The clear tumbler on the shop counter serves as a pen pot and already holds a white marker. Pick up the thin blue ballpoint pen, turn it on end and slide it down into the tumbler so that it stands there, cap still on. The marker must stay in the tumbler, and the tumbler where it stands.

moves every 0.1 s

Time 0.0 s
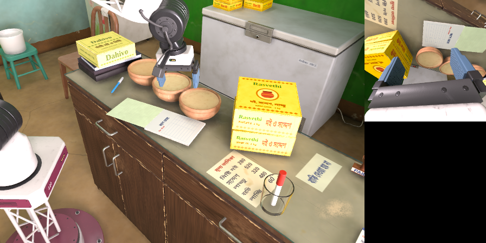C538 R499613438512599508403510523094e349503449

hold
R498501503
R494502507
R487503515500500499500
R480504523499500498497
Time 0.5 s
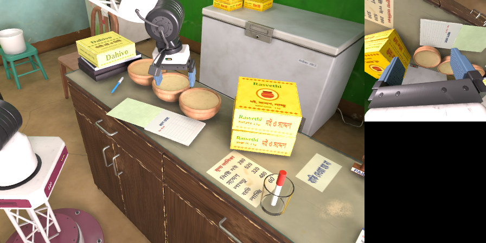C538 R495614442513599508403511523091e347503449

R474506531499500497500
R470508537498500495495
R466508542498500493500
R465508543499500492495
R465508543500500492500
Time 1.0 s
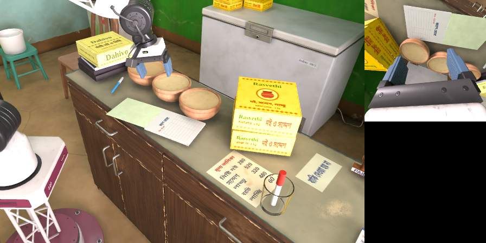C538 R478619463524597505405523523081e327502451

R465508542501500493495
R464508543502500495500
R464509543504499497496
R464509544506499500500
R463510544507498504495
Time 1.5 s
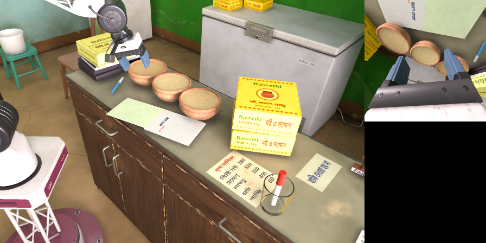C538 R459623485530595511407527523067e310504446

R463511544508498507500
R463513544509498509495
R463514545509498509500
R464516544509498509496
R465519543508498508500
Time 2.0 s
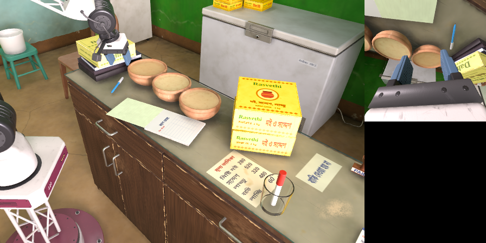C538 R439631508516596525403510523058e307505441

R467522542507498507500
R468526541506498506500
R470530538504499505500
R475534534502499504500
R481537528502499502497
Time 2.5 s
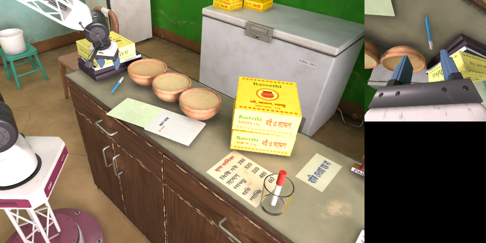C538 R424646528507595531402501521058e314505441

R487537521
R492533514
R497525508
R499516504
R501509501
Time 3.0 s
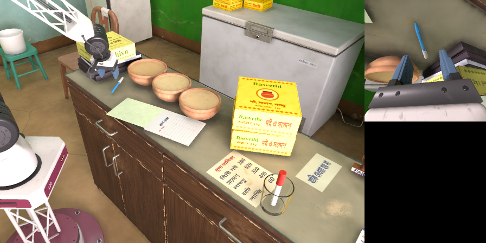C538 R420659533507594532402500521055e324506447

hold
R500501500
hold
hold
R501503500500500500475
R502507500
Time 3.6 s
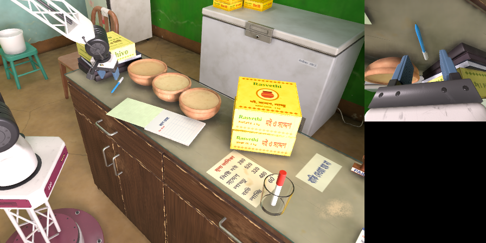C538 R421661533507594532402500521055e326506448

R504513500
R505517500
R505520499
R503520498499501500500
R502519498
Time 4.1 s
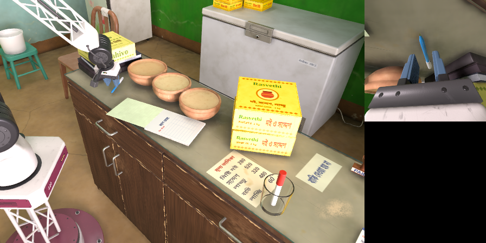C538 R423670533507595531402500521030e333508454

R501516499500500500500
R500513499
R500510499
R500507499
R499504499
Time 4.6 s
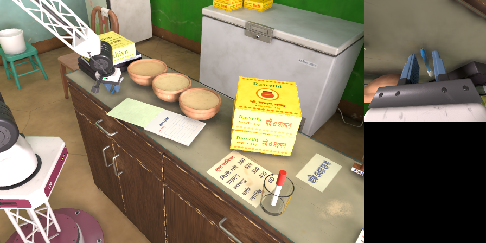C538 R423676532507595532402500521030e337509457

hold
R500500500
R500500500500500500470
hold
hold
hold
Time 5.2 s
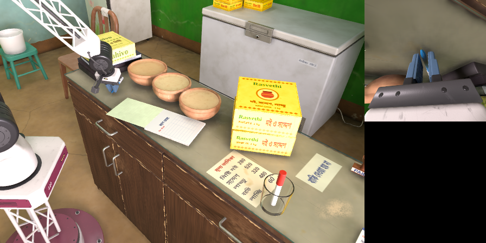C538 R423676532507595532402500521009e337509457

hold
hold
hold
R500496500
R500490500
R500481500
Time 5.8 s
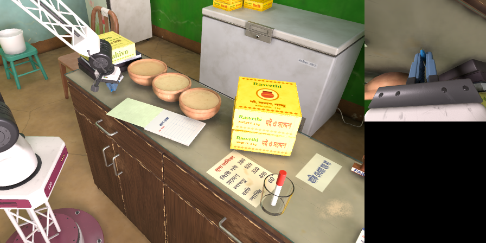C538 R423673532507595532402500521008e336509456

R500473499
R500467497
R499466496
R499473497
R500482498
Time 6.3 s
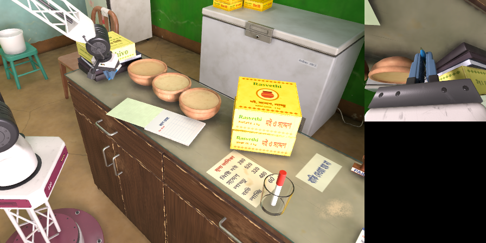C538 R422658530507595532402500521008e325506448

R500491499
hold
hold
hold
R502496498
R504491496
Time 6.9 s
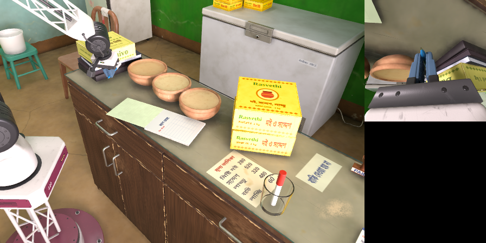C538 R423656530507595532402500521008e323506446

R508483492
R512477487
R517470480499499499500
R523466474498498498500
R528467469496497496500
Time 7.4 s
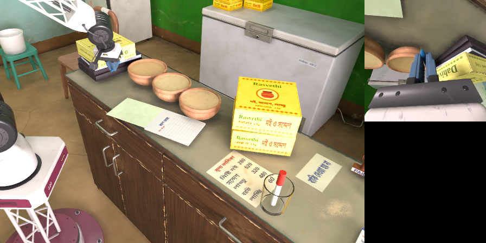C538 R430643522508595531402501520008e315505443

R531469465494496494500
R534474461491495492500
R535478459489493490500
R536483459487492489500
R536487459486492489500
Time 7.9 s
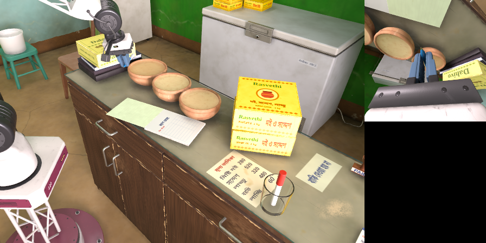C538 R448629502519597518402518507008e311504444

R537491459486491489500
R537492459485491489500
R536495458485491490500
R536497458484491490500
R537499458484491490500
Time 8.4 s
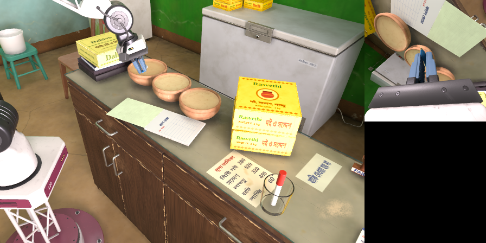C538 R467626480536593498407535485008e316504448

R537500458484492491500
R537499458484492491500
R537499458483492492500
R536500459483492492500
R536499459483492492500
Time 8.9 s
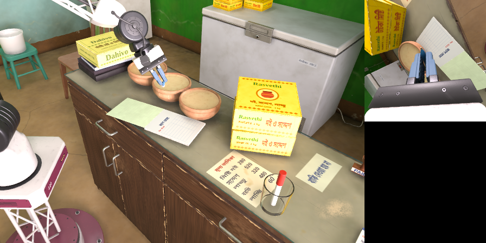C538 R487625458551584479417540461008e328504451

R536499458482492493500
R537499458482493493500
R537499459482494493500
R536499459482494494500
R536499459481494495500
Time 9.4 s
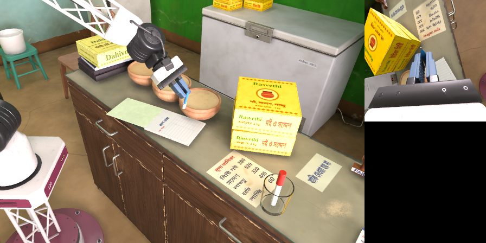C538 R506624436563568462428533439008e341509451

R536498460481494495500
R536498460481495495500
R536499460481495495500
R537499459481496495500
R537498459482496496500e532521492
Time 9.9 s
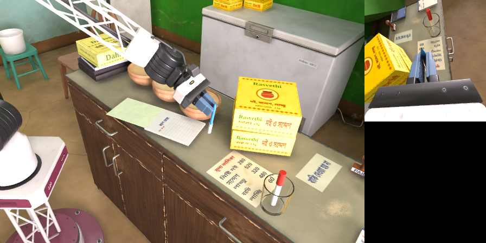C538 R526623414572547448436515425008e355519449

R537498459484497496500e534519491
R537499459486498497500
R536500462490498498500
R534500465493499498500
R530501469495499499500
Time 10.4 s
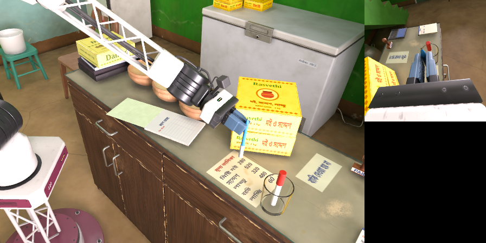C538 R545622394576531442439502421008e373528444

R527501473
R521501479
R516502484
R511500490
R507501493
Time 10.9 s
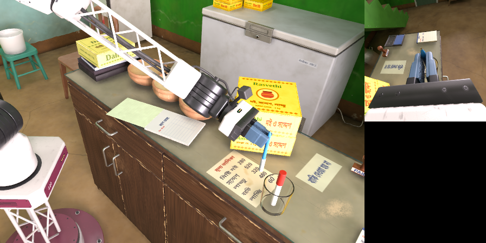C538 R555622383576530442440500420008e382532440

R504500497
hold
R500500500
hold
hold
R503501499
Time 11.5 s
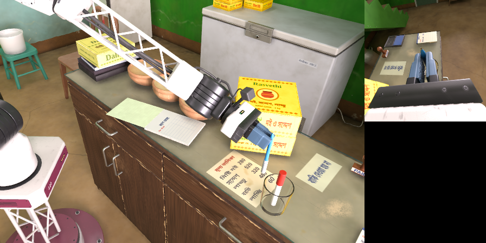C538 R556622383576530442440500420008e383532440

R506503498
R511507496499501499500
R513511496
R511517496
R507520497500500499500e513509497
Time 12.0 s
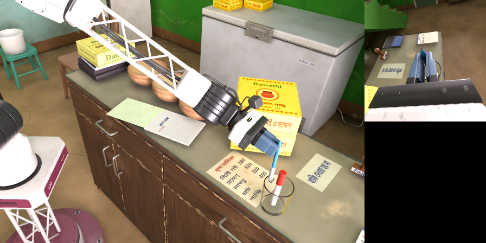C538 R561628381576529441439500421008e389536438

R503522499
R501522500
R501523500
R501524499
R500521499
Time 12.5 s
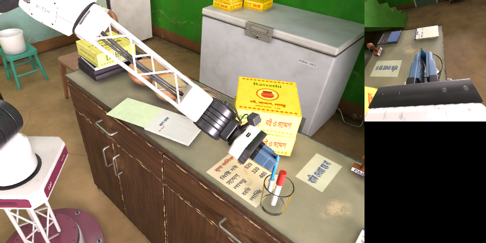C538 R562640380576528441439500421008e394541437

R500519500
R500516500
R500514500
R500511500
R500509500
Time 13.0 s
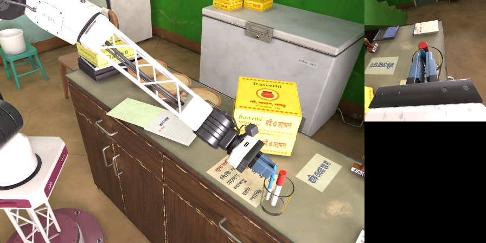C538 R562647380576528441439500421008e397546437

R500506500
R500504500
R500502500
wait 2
R500500500500500500511
hold
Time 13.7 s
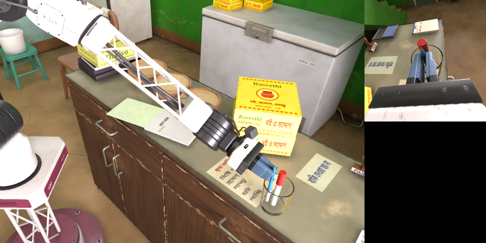C538 R562649380576528441439500421008e398546436

hold
hold
hold
hold
hold
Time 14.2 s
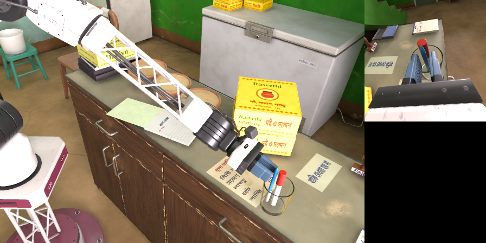C538 R562649380576528441439500421019e398546436

R498500502
R495499504
R490496508
R486494511500500500540
R482490514501500502540
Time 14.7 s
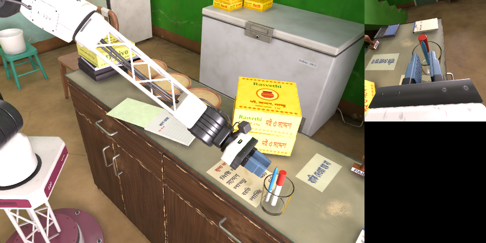C538 R557647384576528442439500421019e394545438

R478486516502500504540
R479478517505500506540e478470508
R481476516507500509540
R484475513507500509540
R487479511506500507540
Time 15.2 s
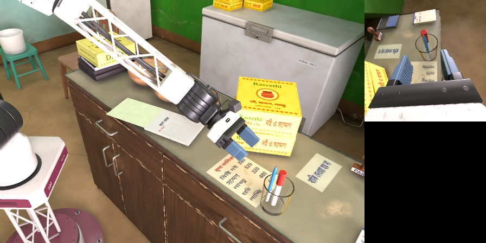C538 R547636392572543445439500421066e383530442

R491485507504500505535
R495491504
R498496501
hold
R500499500
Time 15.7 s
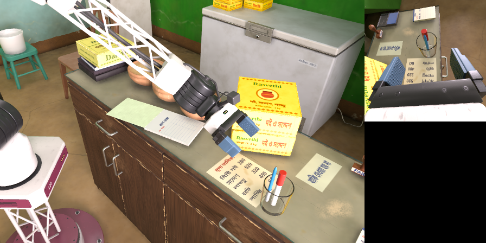C538 R545633393570547446439500421094e380525442

hold
hold
hold
hold
hold
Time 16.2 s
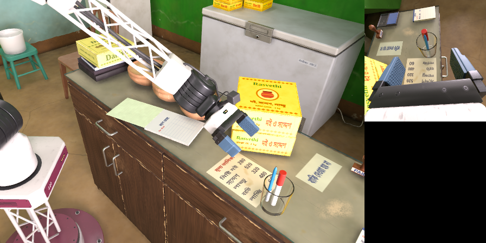C538 R545632393570546446439500421094e380525442

done
